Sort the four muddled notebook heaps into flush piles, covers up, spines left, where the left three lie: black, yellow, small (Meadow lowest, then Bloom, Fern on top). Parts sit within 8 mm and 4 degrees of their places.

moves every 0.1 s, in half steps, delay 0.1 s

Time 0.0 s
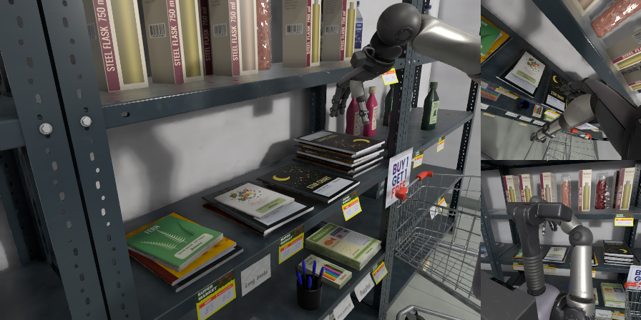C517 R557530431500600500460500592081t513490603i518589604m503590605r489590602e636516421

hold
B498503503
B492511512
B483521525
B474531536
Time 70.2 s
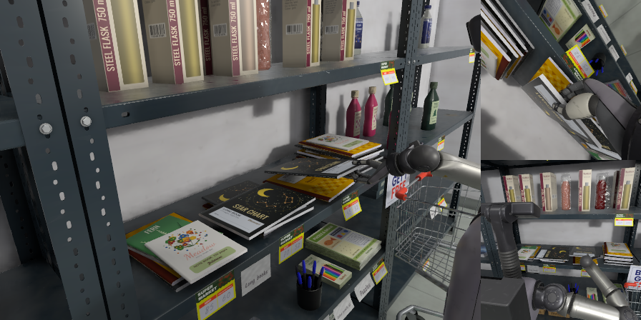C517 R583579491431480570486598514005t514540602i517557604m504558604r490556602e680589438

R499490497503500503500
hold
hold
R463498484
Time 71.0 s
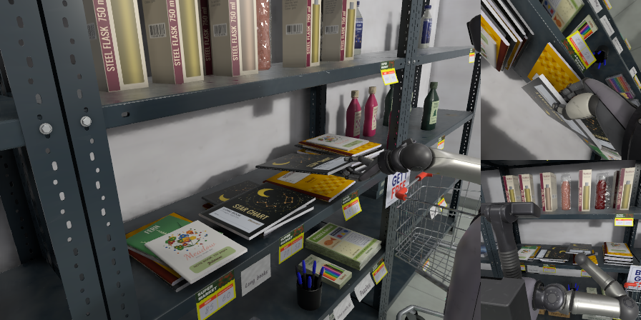C517 R573575487432476570484597517005t514540602i517557604m504558604r490556602e675579445

R397500421501498503500e394392548
R408498416e386404536
R411498411e379412525
R415496396e367416514
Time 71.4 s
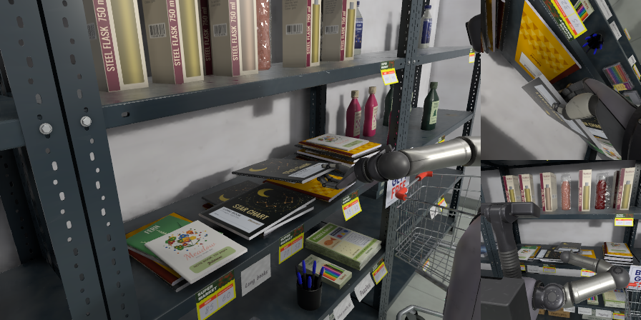C517 R556575477432476569483597517005t514540602i517557604m504558604r490556602e657559454

R420498383t504527482i500484495m499491498r500495499e356422502
R433498383e365436490
R449502397
R470520433497498497500
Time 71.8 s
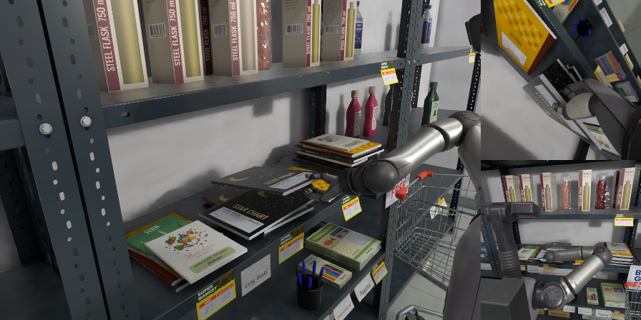C517 R540576457432476569483597517005t514540602i517557604m503558604r490556602e634545456

R487542467492498493500
R495560492487498489500
R497564501488500487500
R497544501
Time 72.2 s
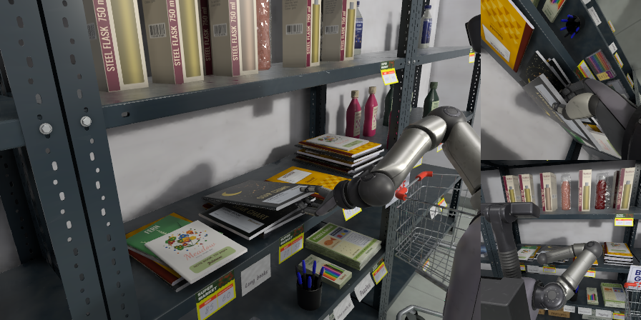C517 R536582448430482569487598513005t514540602i517557604m503557605r490556602e623543455

R498524499496500494500t503521488i500489497m501494498r500496499
R501506498t501507496i500496499m500498499r500499500
R501500498498500499500t500499500i500501500m500501500r500501500
Rt500497500i500502500m500503500r500502500
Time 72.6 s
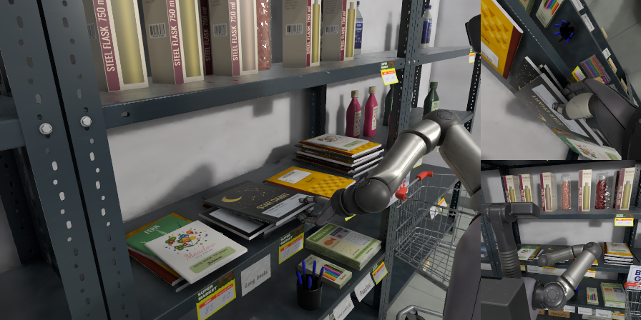C517 R536588449430488570492599509004t514540602i518557604m503557605r490556602e622545456

Rt500497500i500503500m500504500r500503500
Rt500496500i500504500m500504500r500504500
Rt500486501i500506500m500505500r500505500
Rt499485502i500507501
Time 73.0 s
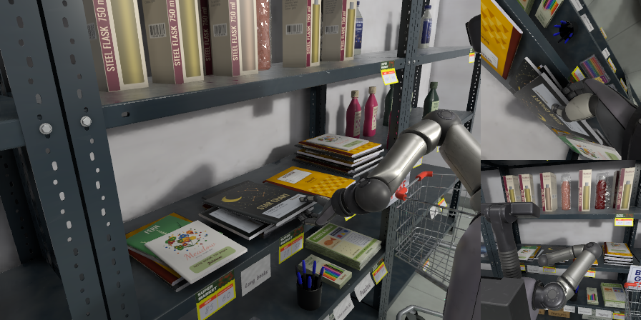C517 R536588449430488570492599508012t513536602i518561604m503561605r490560602e622545456

Rt499487502i500506501r500503499
Rm501501500
Ri500498500r500500499
Rt500498500i500494500r500499500
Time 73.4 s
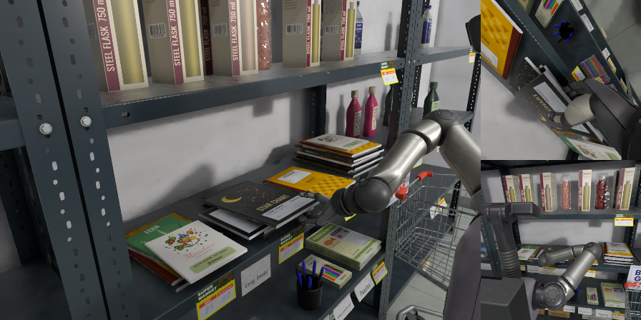C517 R536588449430488570492599508033t512522604i518568605m503566605r490565602e622545456

Ri500492500m500499501r500498500
Ri500493500
Ri500494499m500498500r500498500
Ri500495499m500496499r500497500
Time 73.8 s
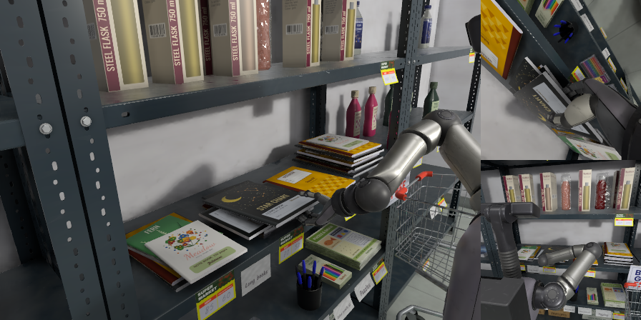C517 R536588449430488570492599508032t512520604i518563606m503566606r490564602e622545456

Ri499495499m500495499r500496500
Rm500495500
hold
hold
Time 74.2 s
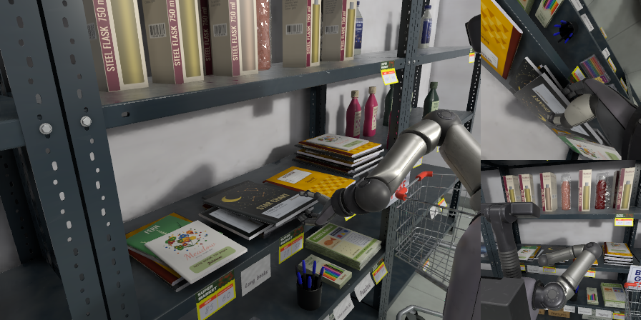C517 R536588449430488570492599508028t512520604i517560605m503561605r490560602e622545456

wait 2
R499500497499500497500i501498500
R498504499493500491500
R497506501483500483500
R494510504470500467500
